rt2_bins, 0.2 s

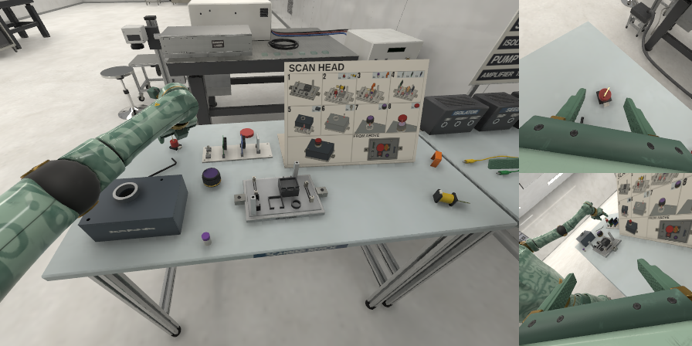R 491 -445 183, 22 93 -30, 87 -32 -36, 110. L 745 325 62, 46 45 -76, 70 -72 0, 69. Base. Camera 172 5 459, 72 5 -69, 7 -100 0

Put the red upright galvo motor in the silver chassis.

0 128 128 128 128 128 128 0 129 129 125 128 129 130 95 128 128 128
